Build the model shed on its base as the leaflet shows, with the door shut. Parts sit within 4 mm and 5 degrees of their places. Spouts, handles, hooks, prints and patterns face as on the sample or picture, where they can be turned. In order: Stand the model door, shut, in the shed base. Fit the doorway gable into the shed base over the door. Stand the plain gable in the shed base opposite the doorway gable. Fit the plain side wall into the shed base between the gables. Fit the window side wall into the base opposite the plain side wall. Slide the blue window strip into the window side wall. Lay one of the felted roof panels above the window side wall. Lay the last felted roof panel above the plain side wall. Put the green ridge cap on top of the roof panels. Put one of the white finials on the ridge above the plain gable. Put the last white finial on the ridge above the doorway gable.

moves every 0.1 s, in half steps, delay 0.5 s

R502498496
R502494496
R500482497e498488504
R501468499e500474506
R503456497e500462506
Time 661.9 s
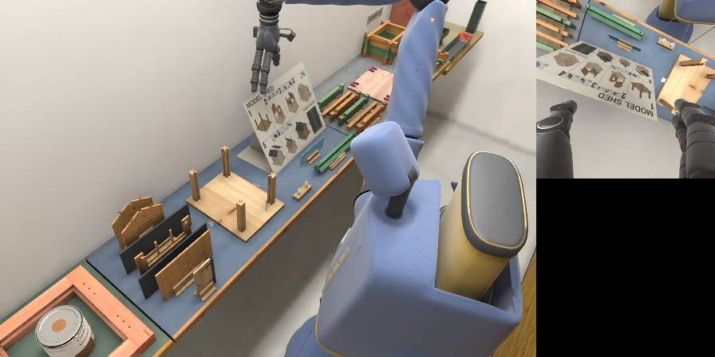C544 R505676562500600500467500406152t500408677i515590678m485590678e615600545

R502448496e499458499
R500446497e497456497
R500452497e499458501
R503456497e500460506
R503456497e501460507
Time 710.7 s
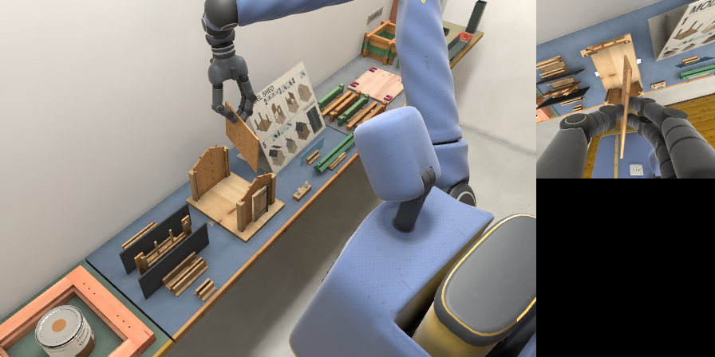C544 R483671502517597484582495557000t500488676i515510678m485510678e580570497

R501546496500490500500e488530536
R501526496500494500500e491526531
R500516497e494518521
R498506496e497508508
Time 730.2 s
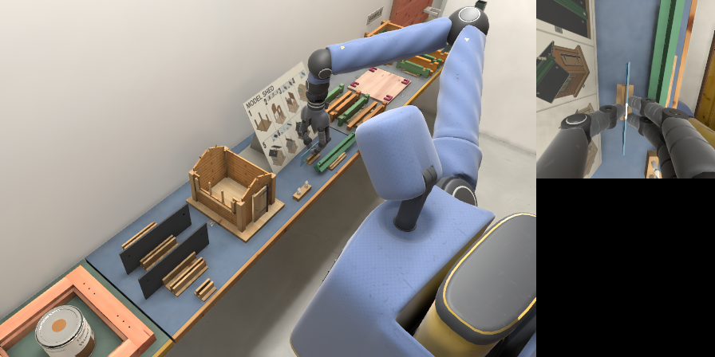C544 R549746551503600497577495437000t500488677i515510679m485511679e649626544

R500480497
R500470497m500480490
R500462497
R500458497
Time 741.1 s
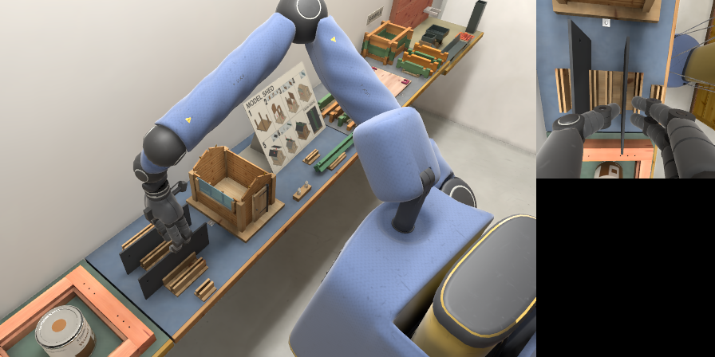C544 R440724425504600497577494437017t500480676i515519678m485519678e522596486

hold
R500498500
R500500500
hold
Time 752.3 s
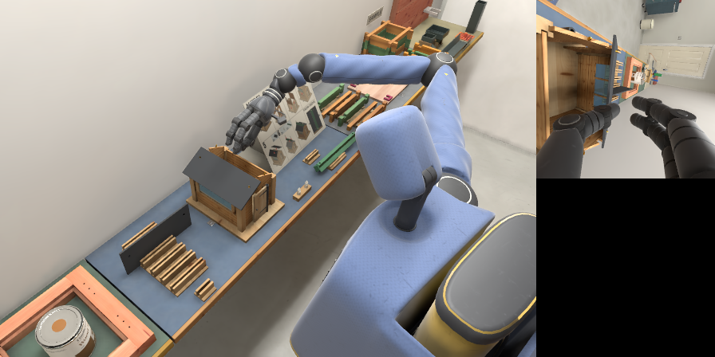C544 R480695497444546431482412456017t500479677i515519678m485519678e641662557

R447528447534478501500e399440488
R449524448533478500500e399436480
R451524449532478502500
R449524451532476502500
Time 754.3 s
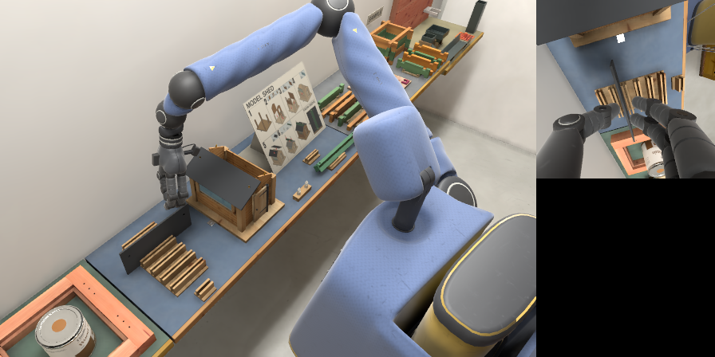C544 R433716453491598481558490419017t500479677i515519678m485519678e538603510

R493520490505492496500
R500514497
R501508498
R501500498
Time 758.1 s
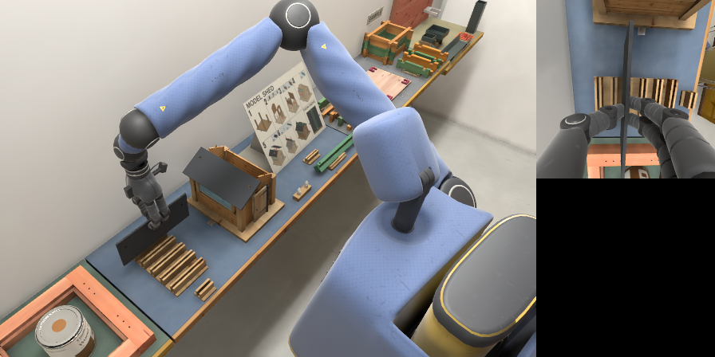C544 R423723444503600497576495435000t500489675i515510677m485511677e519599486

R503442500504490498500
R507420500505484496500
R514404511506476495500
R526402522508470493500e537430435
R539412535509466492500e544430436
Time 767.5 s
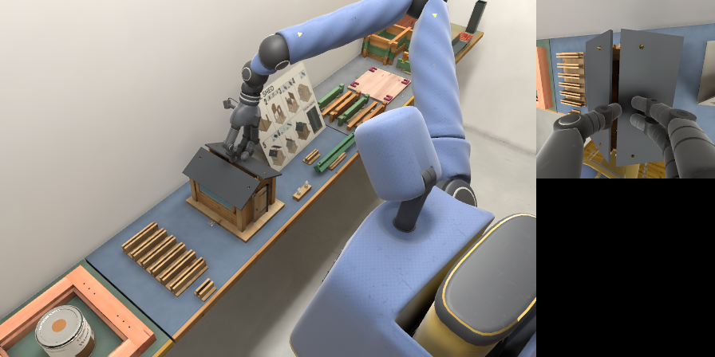C544 R481710498476593473560536572014t500483675i515518677m485519677e610602535

R501502496500500500500t500499500m500499500
R500494497t500497501i500501501m500501501
R503482500i500502501e508490493
R514478508502504497500t500495502i500503501m500501501
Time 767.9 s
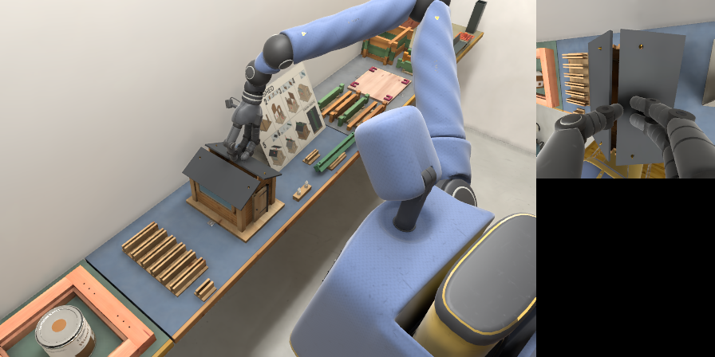C544 R481710498475592470559539571009t500485675i515516676m485518677e612604536

R533486520500512493500
R551500529499522489500
R567516541498530486500
R574524544501536483500t500496500i500505500m500504500e550512503
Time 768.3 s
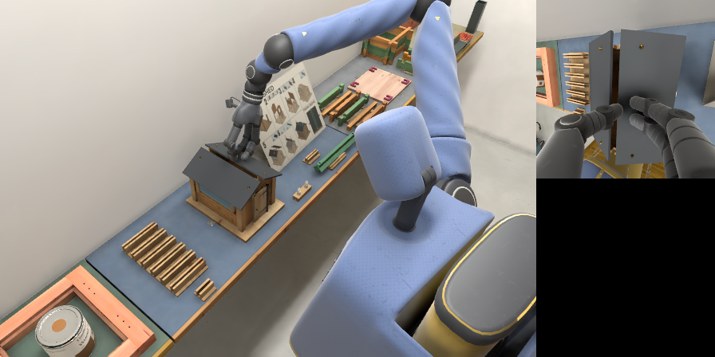C544 R482709498475592471559539571012t500483675i515516677m485519677e612603536

R576526546499536482500t500496500
R574524542499536482500e549538518
R574524544501538483500e553544520
R576526546502538481500
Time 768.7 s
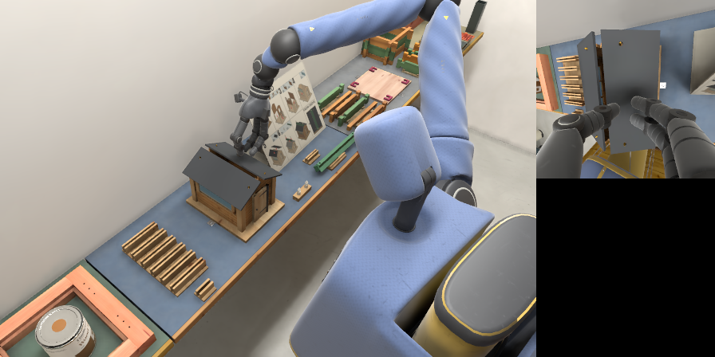C544 R491709504477594473571535562017t500480677i515518678m485519678e621603536

R575524543503536482500e547538514
R575524543502536484500e549550518
R576526546502538484500
R576526546502538484500
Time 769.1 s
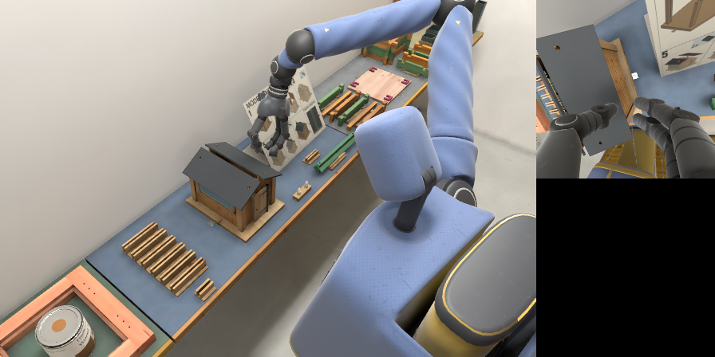C544 R507715514482596478588526539025t500476677i515523678m485523678e632610538

R575524543504538485500
R575524543505538484500e545522497
R574524544507538485500e542520494
R574526544505538486500e545522494
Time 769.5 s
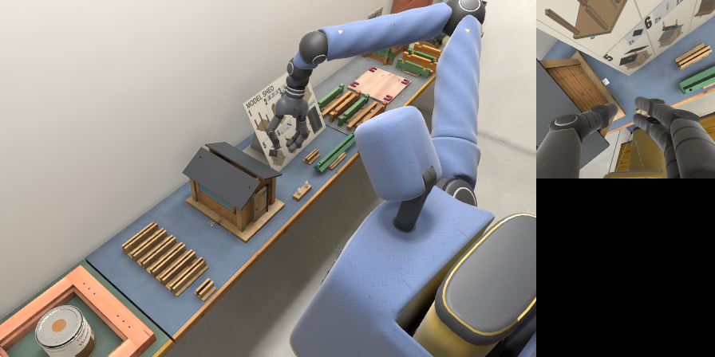C544 R524721525487597482598516514025t500476677i515523678m485523678e644618541

R576524546505538486500e548522494
R576524546507538488500e541514489
R576526546507538488500e543518490
R574524542507538488500e543524493
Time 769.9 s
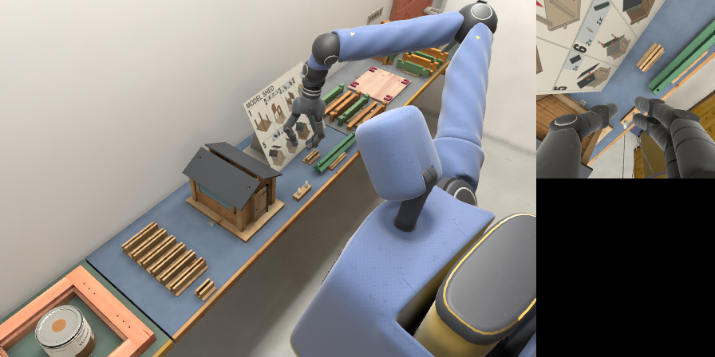C544 R540726534492599487599506487025t500476677i515523678m485523678e654623540

R574524544509538489500e542532494
R565522540509534489500e536530495
R556524533507528490500e531528496
R537524521505520494500e518522499
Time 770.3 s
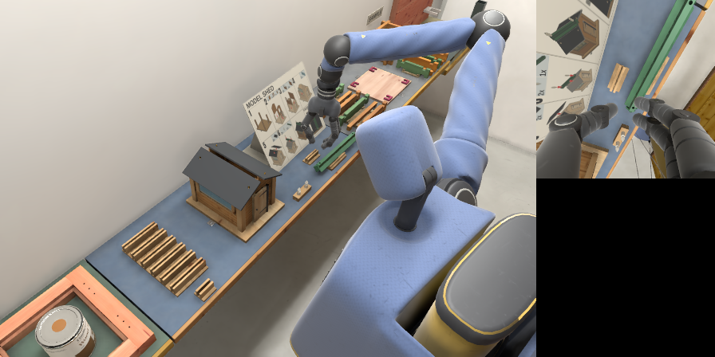C544 R556732544497600491592499461025t500476677i515523678m485523678e664627538

R518522509
R504514501504504498500
R500506497
hold
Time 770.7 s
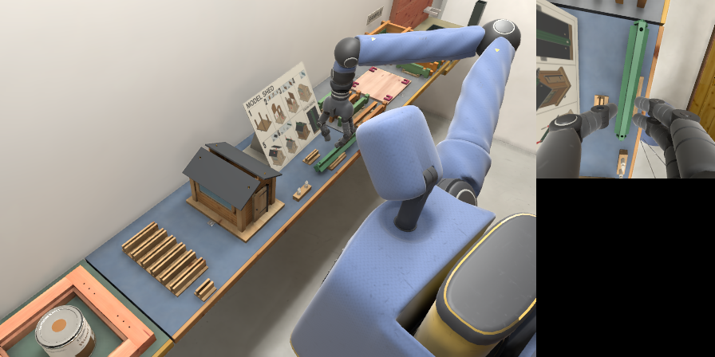C544 R570738553502600495579496439025t500476677i515523678m485523678e672634537

hold
hold
hold
R498496499
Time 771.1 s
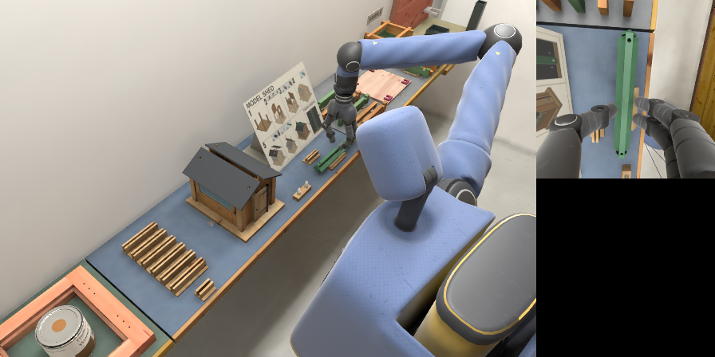C544 R572742554503600497576496435025t500476677i515523678m485523678e673635537

R498494499
hold
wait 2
R501508496
R499518494
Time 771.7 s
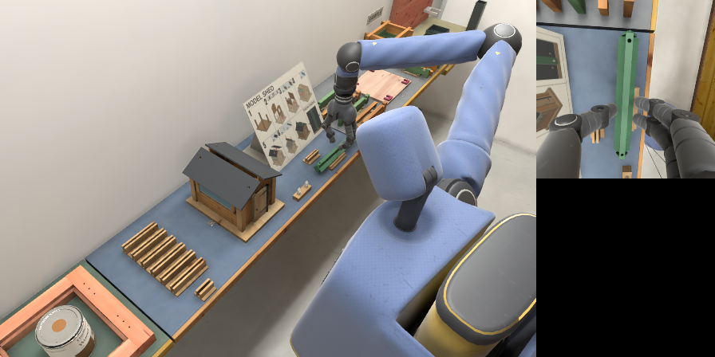C544 R572742555503600497576496435025t500476677i515523678m485523678e673635537

R499528494
R500530497498500499500t500504500i500497500m500496500
R501524498t500505500i500496500
R500514497t500505500m500495500
Rt500505500i500496500m500495500
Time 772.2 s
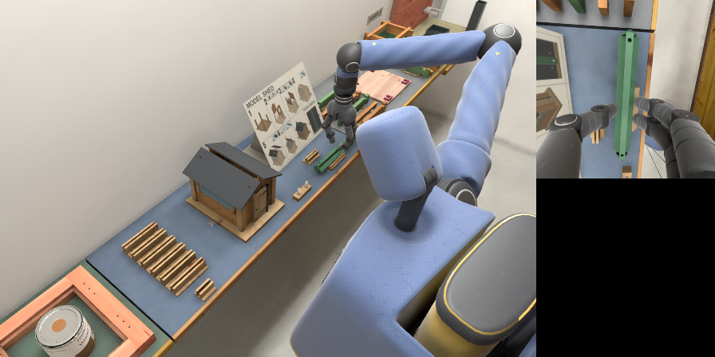C544 R572744554503600497576496435025t500476677i515523678m485523678e673636538

Rt500505500i500496500m500495500
Rt500505500i500496500m500495500
Rt500501500i500496500m500499500
Rt500499500i500496501
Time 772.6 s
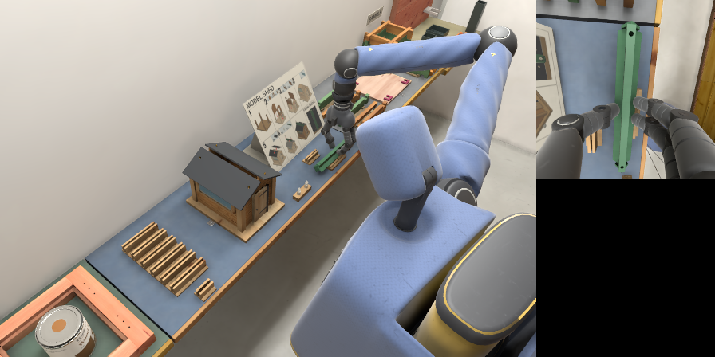C544 R572749554504600496576495435017t500480677i515520678m485519678e672638539

Rt500510496i500494498m500492497
Rt500521490i500487494m500484494
R500490497t500529485i500481491m500479491
R500478497i500481491e506494495
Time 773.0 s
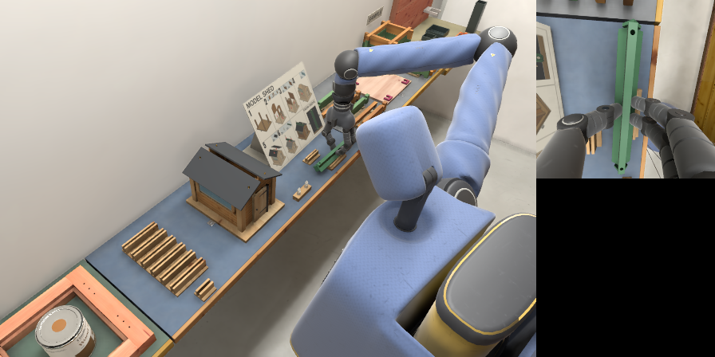C544 R572749554504600497576495435010t500483677i515516678m485516678e672638539

R500468497m500479490e508490493
R500462497e508490493
R498466499e506494495
R498476499e505496496
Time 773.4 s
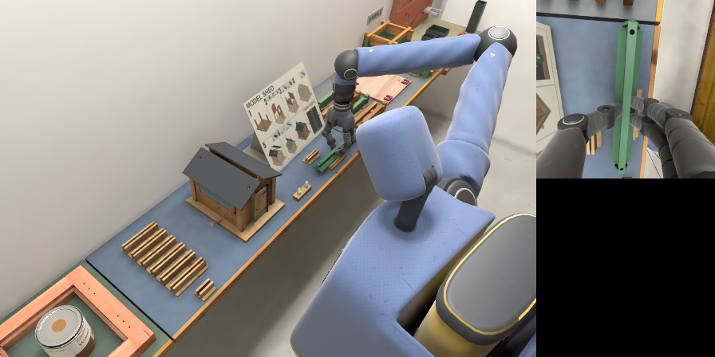C544 R572749554504600497576495435007t500486676i515515678m485514678e672638539

R498486499e503500500
R500492497e502502501
Re504504501
hold
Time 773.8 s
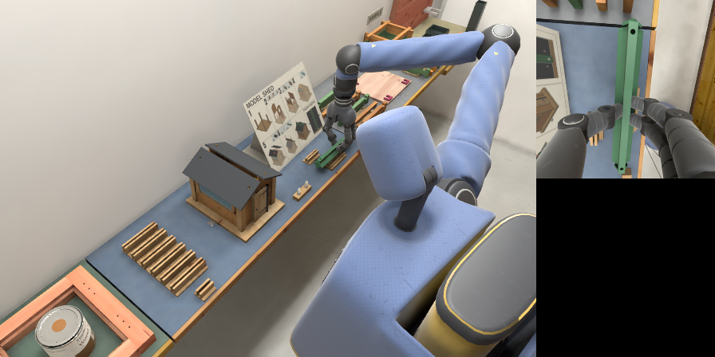C544 R572742554504600497576495435006t500486676i515515678m485514678e673636537

R498496496
R490490493500504500500
R479482484502508501500
R459468471502518501500
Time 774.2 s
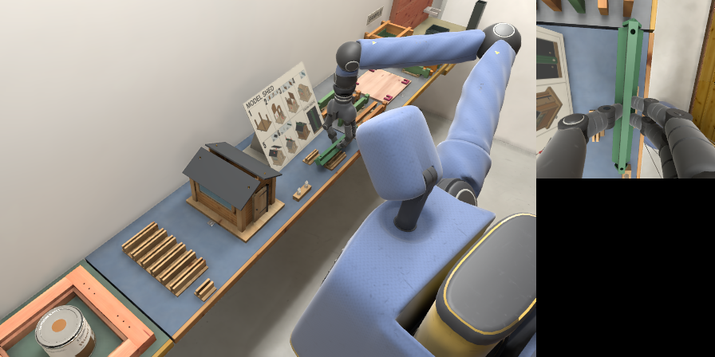C544 R572741554504600497576495435006t500486676i515515678m485514678e673635537

R443456459500526500500e459462504
R429446451500534500500e446452504
R423442446500536500500e442452503
R419440445499538502500e439454501
R419440445499538502500e437456500
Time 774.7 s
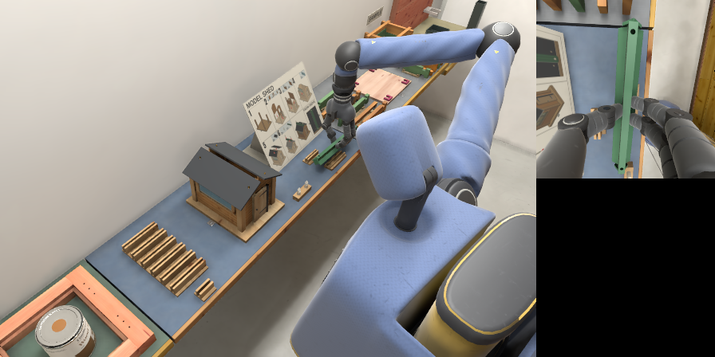C544 R569739552503600497573496432006t500486676i515515678m485514678e670632538

R419440445499540502500e436456498
R417444444499538502500e436460498
R417448444499538502500e434462497
R417450444499540502500e432466496
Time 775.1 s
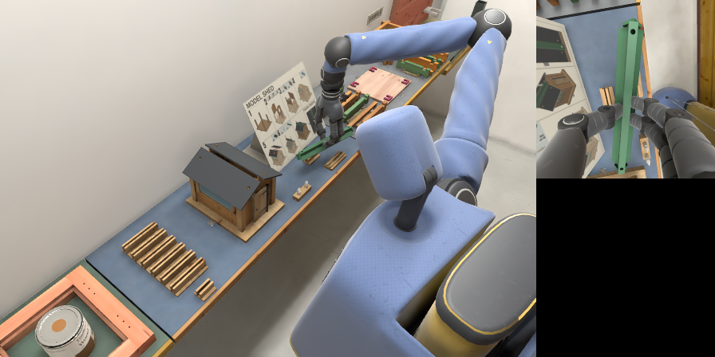C544 R555729543502600497555496417006t500486676i515515678m485514678e657621538

R417452444499540502500e432470496
R417458444499538502500t500525487i500480491m500479491e432474496
R419464445499538502500e431476495
R419466445499538502500e431480495
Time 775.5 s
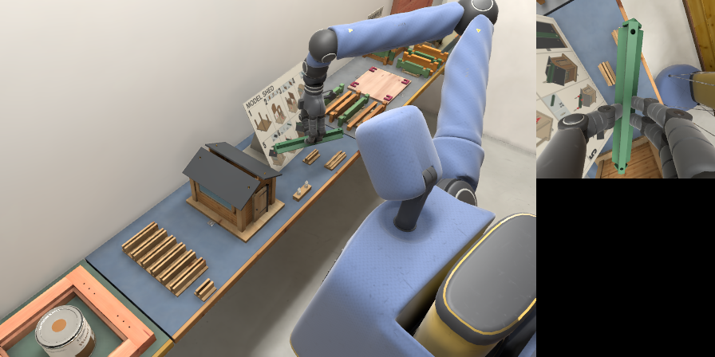C544 R535716530501600496527496404006t500486676i515515678m485514678e642611537

R418470442499538502500e428484495
R418474442499538502500e426486494
R417476444499538502500e428488492
R417478444496540502500e428492492
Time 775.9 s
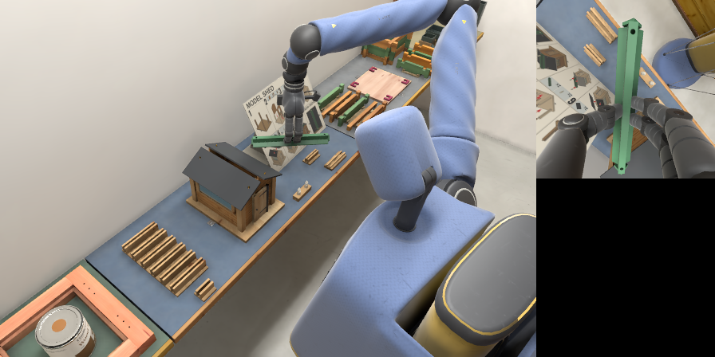C544 R520709520499600496502496400006t500486676i515515678m485514678e626603535

R417478444496540502500e426494491
R421480445499538502500e426494491
R428482450499534502500e432498490
R437484454499530502500e442500491
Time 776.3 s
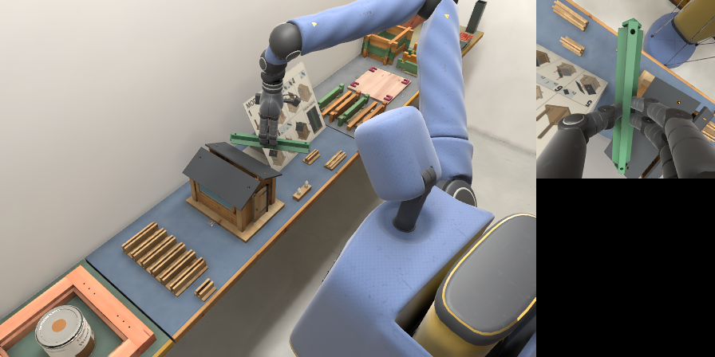C544 R501703508498600496472495404006t500486676i515515678m485514678e609599533

R456496469499520502500e460506497
R475506480499512502500e476510505
R489512491e491514508
R496510495e497512508
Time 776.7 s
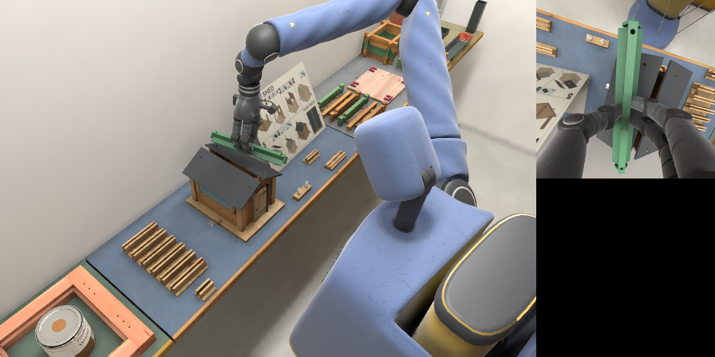C544 R486699498496600495449494414006t500486676i515515678m485514678e593596530

R501506496
hold
hold
hold
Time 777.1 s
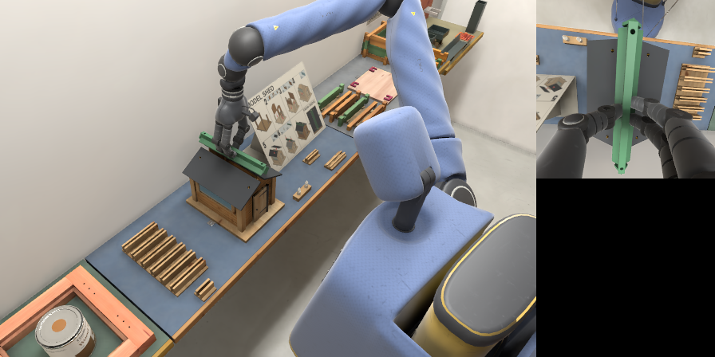C544 R478700493495600495438493422006t500486676i515515678m485514678e586597529

R500500497
R500504497
R500508497
R500508497500502503500
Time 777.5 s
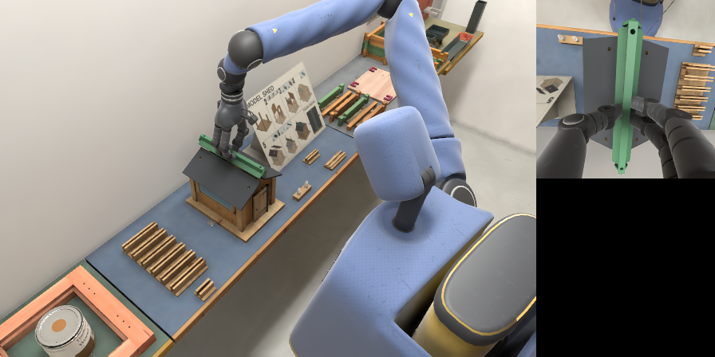C544 R478701492495600494438492422006t500486676i515515678m485514678e586598529

R500508497
R501508496
R501510496i500479490
R500510497
R500508497
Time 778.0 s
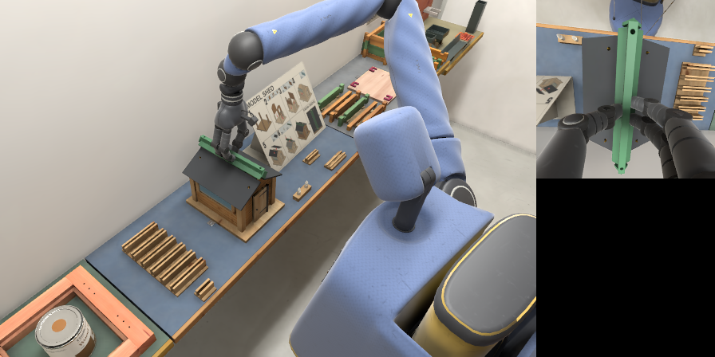C544 R478702492495600494438492422006t500486676i515515678m485514678e586599530

R500506497
R500504497
hold
hold
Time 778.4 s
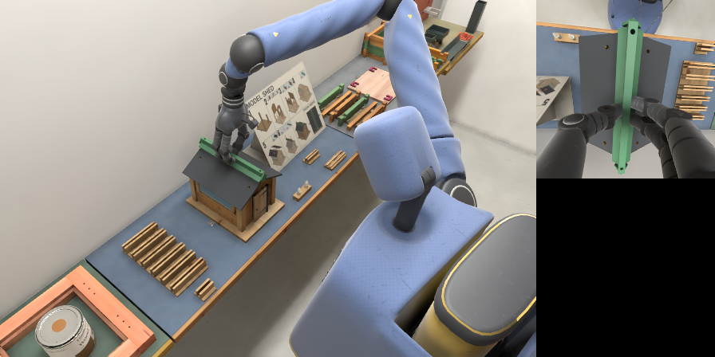C544 R478705492494600494438492422006t500486676i515514677m485514678e586601531

hold
Rt500513495i500489496m500489496
Rt500499500i500499500m500499500
Rt500499500i500501500m500501500
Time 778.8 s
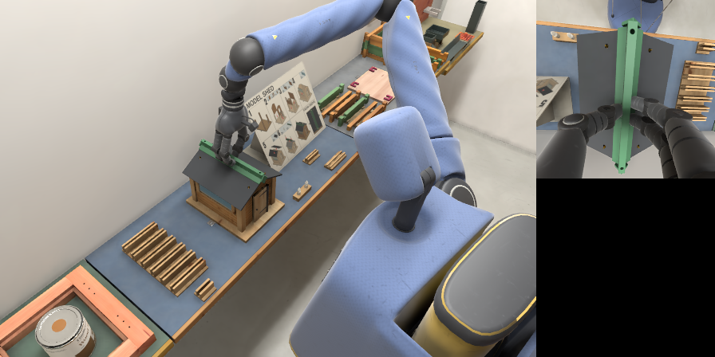C544 R477707492494600494438492422006t500486676i515514677m485514678e585601532

Rt500498500i500503500m500503500
Rt500498500i500504500m500504500
Rt500493500i500507500m500507500
Rt500493500
hold
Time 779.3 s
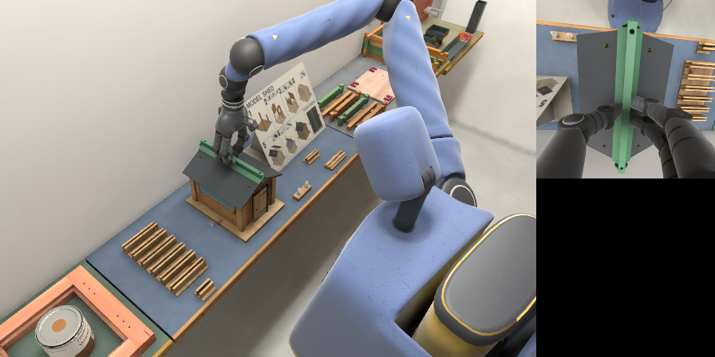C544 R477706492494600494438492422010t500483677i515515678m485515678e585601532

Ri500501500
hold
hold
hold
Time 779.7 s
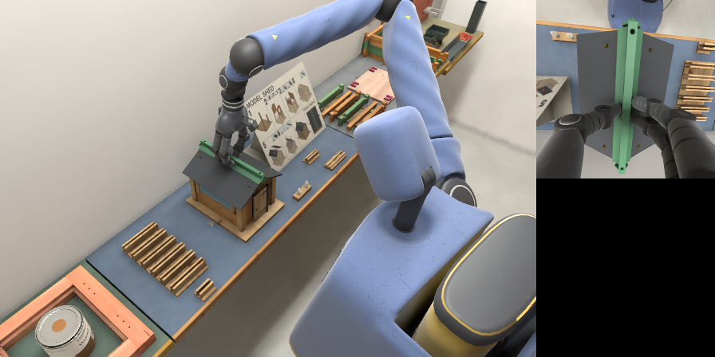C544 R477707492494600494438492422022t500478677i515522678m485521678e585601532

R501490498
R501478498
R504456498500498500500e514480488
R511434499500494500500e525468481
R527438501497486500500e543476490
R549468505496472502500
R565498510495464504500t500502499i500498499m500498499
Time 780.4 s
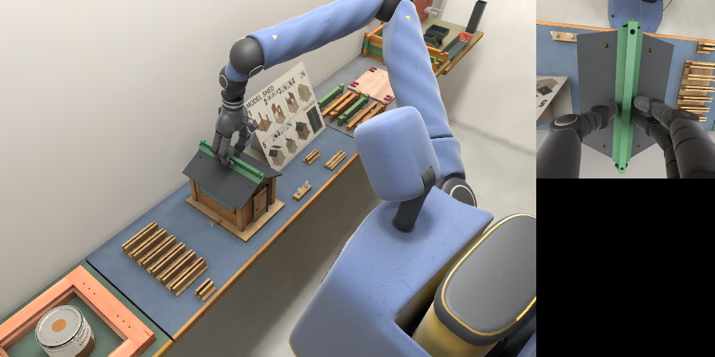C544 R478706492494600494438492422025t500476677i515523678m485523678e586601532

R571506509495460504500t500510497i500493498m500492498
R570508508495460504500t500503499i500498499m500497499
R569512505494460505500t500510497i500493498m500492498e577524519
R572522508494462505500t500500501i500500501m500499500e581530519
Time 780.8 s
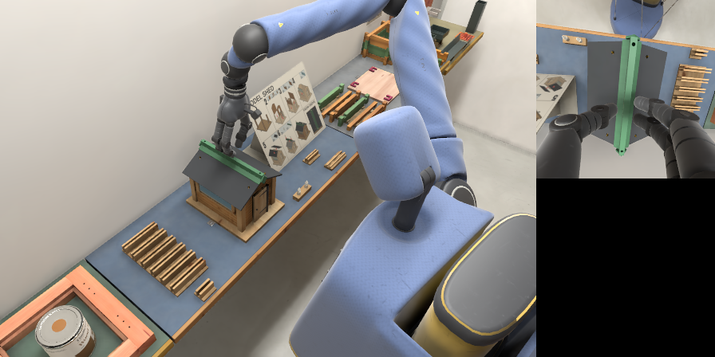C544 R482695493493600493443490418025t500476677i515523678m485523678e595596530

R577532509494462505500t500507498i500495499m500495499e581536522
R578544510494460505500t500494503i500503502m500504502e582546525
R581556509494460508500t500494502e585554525
R581568509494462508500
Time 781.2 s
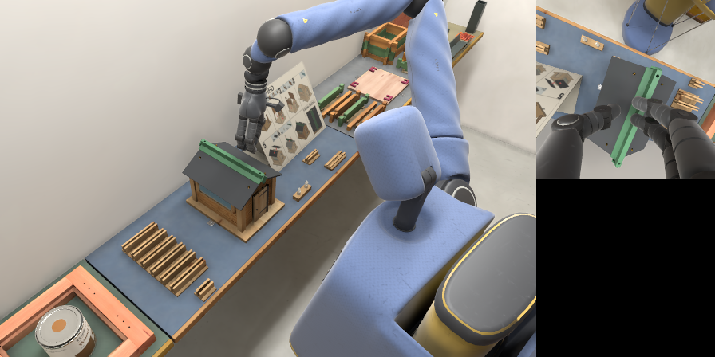C544 R496696495493599487470486406015t500481675i515519677m485518677e611600534

R578578510494462508500
R568588507495464506500
R555594504495468506500e547566524
R536590502498476506500e530556520
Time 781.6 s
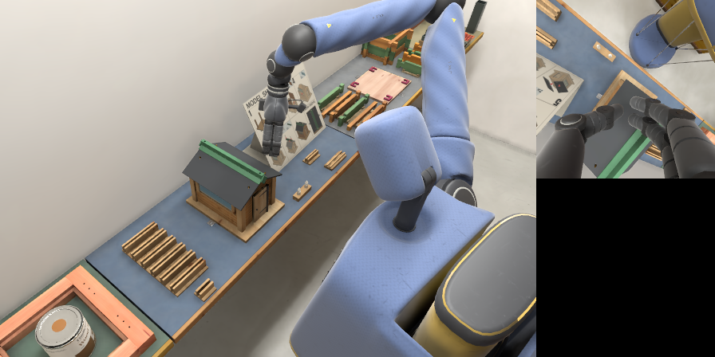C544 R512704497492598481498481402012t500483675i515517677m485517677e628609539

R519578502499482504500e513548520
R508562499499488504500e503538515
R502540497500492503500
R502520497
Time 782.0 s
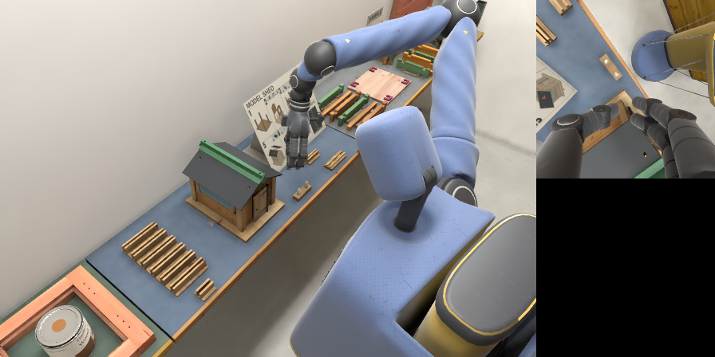C544 R529725500493596474528477407019t500479676i515519678m485520678e641623544

hold
R500498497500500500500
hold
hold
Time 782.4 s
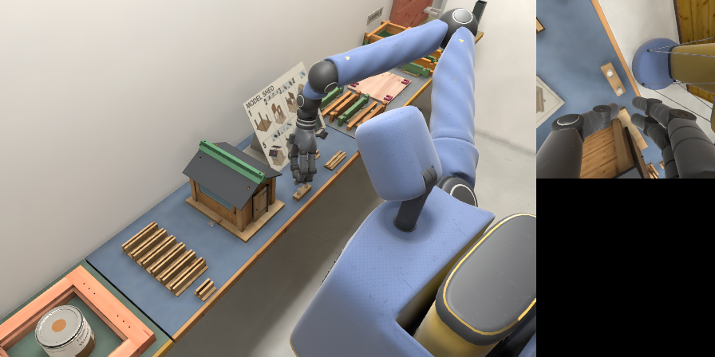C544 R532739500492596472538477410019t500479676i515520678m485520678e642630547

R497506498
R497518498
R498532496
R500540497
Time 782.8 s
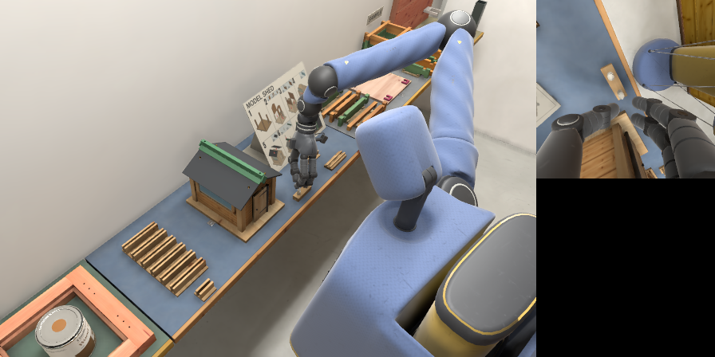C544 R532740500492596472538477410019t500479676i515520678m485520678e642631547

R500540497
R500532497t500504500i500496500m500496500
R500520497t500505500i500495500m500495500e502510504
R500512497t500505500i500495500m500495500
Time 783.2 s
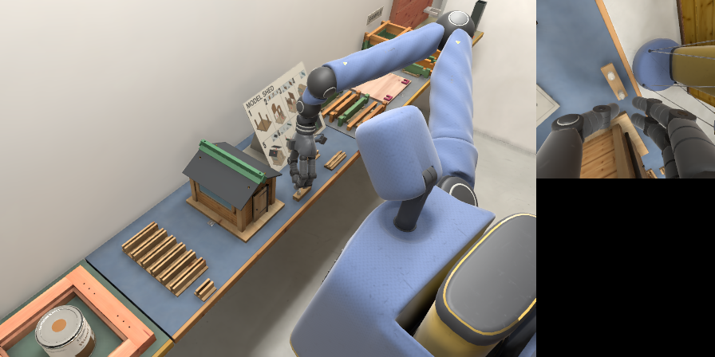C544 R531742500493596472538477411019t500479676i515520678m485520678e641633549

Rt500505500i500495500m500495500
Rt500505500i500495500m500495500
Rt500505500i500495500m500495500
Rt500499500i500500499m500495500
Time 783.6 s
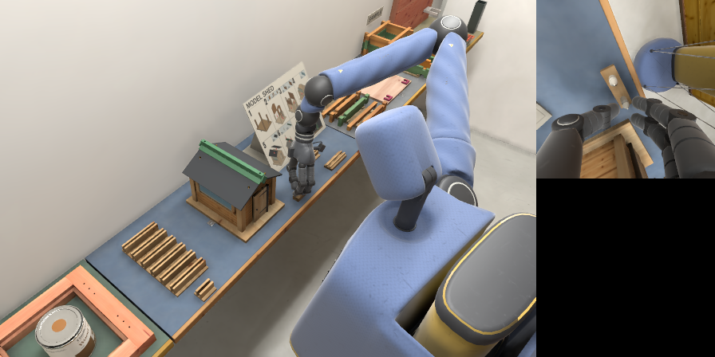C544 R531750500493596472538477411015t500480677i515518678m485518678e639636550

Rt500503498i500496498m500498499
Rt500507497i500493497m500496498
Rt500512495i500490497m500494497
Rt500512495i500489496m500494497
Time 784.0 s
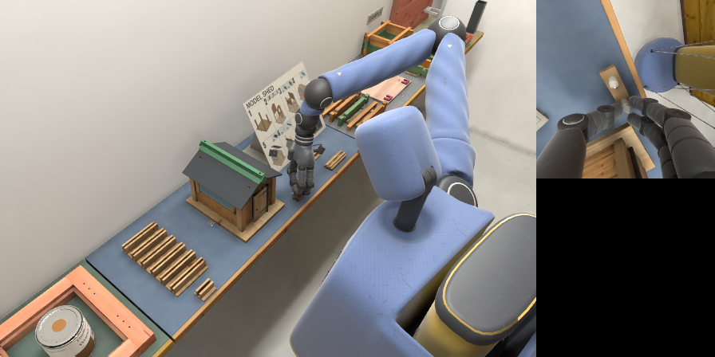C544 R531752500493596472538477410005t500486677i515514679m485512678e638636550

hold
R501488496
R501478496
R501468496
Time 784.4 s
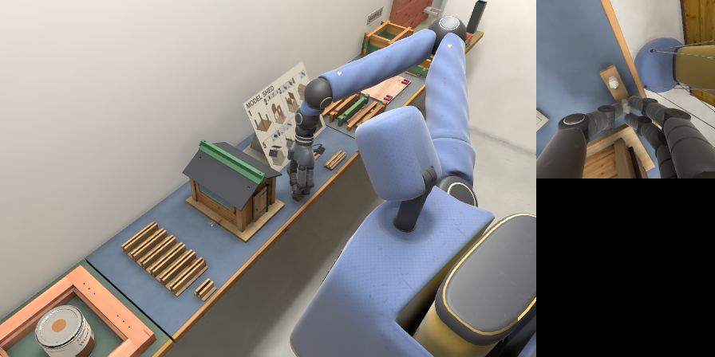C544 R531751500493596472538477410001t500487676i515513678m485507677e638636550

R500466497
R498470499
R498478499
R498486499
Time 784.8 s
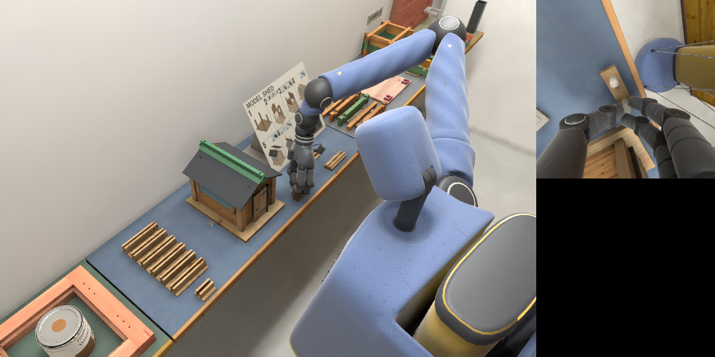C544 R531750500492596472538477410000t500488676i515513678m485503675e639635550

hold
hold
hold
hold
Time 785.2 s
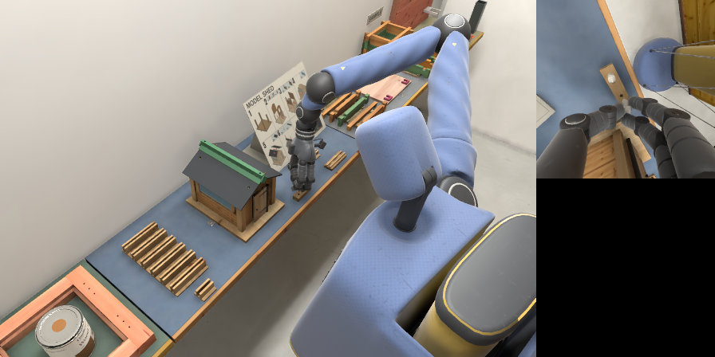C544 R531744500492596472538477410000t500488676i515514678m485503675e641633549

R501484496500504500500
R501468496501508498500e515486491
R501438498501512498500e523472483
R498412499501516498500e530464478
R495392496501522498500e531460473
R486390495502528497500t500509496i500488495e520458475
